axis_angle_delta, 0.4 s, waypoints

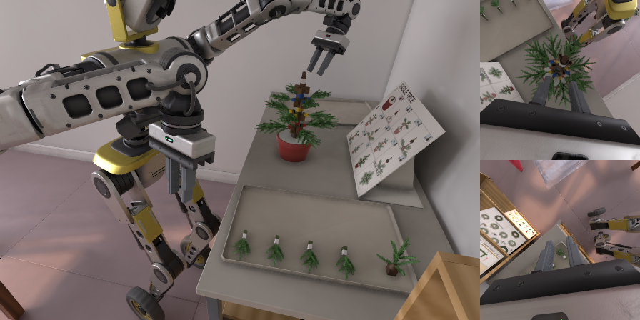R 396 -251 1051, -2 -16 -99, -99 12 0, 25. L 395 428 1106, -21 -46 -87, -92 40 1, 36. Base. Camera 689 -515 1376, -44 70 -56, 84 54 1

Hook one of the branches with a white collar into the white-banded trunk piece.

right position: 0.0 0.0 0.0; rotation: -0.81 -0.46 -0.36 0.6
left position: 0.2 0.4 0.3; rotation: -0.04 -0.84 0.55 0.3
base: 0.0 0.0 0.0
